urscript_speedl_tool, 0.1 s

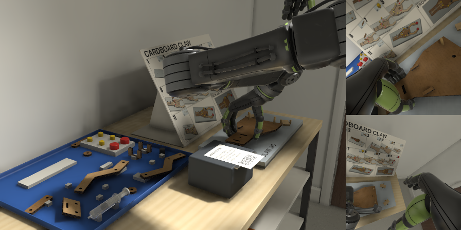R 329 90 1027, 0 100 0, -29 0 96, 96, tips 15 -12 123, 21 106 124, 4 106 125, -13 107 122, -28 104 102. L 200 402 997, 1 100 -1, 82 -1 -57, 50, tips 15 -12 124, 21 -77 125, 4 -77 125, -13 -76 121, -28 -73 109. Base. Camera 450, 0 33 94, 100 0 0

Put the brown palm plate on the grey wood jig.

speedl(in_tool([0.000, 0.000, 0.000, 0.00, 0.00, 0.00]), a=5) # right
rq_move(0) # right
set_thumb([0.000, 0.000, 0.000]) # right
set_index([0.000, 0.000, 0.000]) # right
set_middle([0.000, 0.000, 0.000]) # right
set_ring([0.000, 0.000, 0.000]) # right
set_little([0.000, 0.000, 0.000]) # right
speedl(in_tool([0.009, -0.013, 0.022, 0.04, -0.03, 0.00]), a=5) # left
rq_move(163) # left
set_thumb([0.000, 0.000, 0.000]) # left
set_index([0.000, 0.000, 0.000]) # left
set_middle([0.000, 0.000, 0.000]) # left
set_ring([0.000, 0.000, 0.000]) # left
set_little([0.000, 0.000, 0.000]) # left
set_base([0.000, 0.000, 0.00])
